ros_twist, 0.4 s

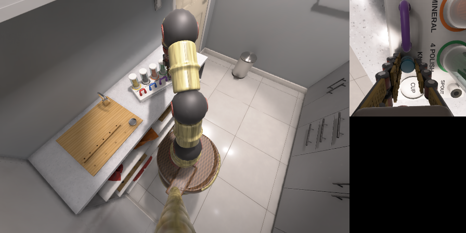R 445 -452 70, 1 -1 -100, 95 -32 1, 25. Base. Camera 5 139 795, 25 -38 -89, -83 -55 0

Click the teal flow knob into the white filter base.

twist: {linear: {x: 0.003, y: -0.004, z: 0.027}, angular: {x: 0.00, y: 0.00, z: 0.00}}
gripper: {position: 0.017}
cmd_vel: {linear: {x: 0.000, y: 0.000}, angular: {z: 0.000}}
